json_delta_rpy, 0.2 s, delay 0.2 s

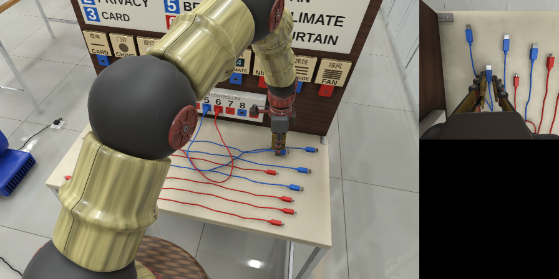R 639 -289 44, -1 -12 -99, -100 2 0, 15. Camera -42 -175 820, 66 12 -74, 17 -99 -1

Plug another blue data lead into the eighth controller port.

{"arm": {"position": {"x": 0.6, "y": 7.5, "z": 17.2}, "rotation": {"roll": -0.1, "pitch": -0.1, "yaw": 8.4}, "grip": 0.00}}
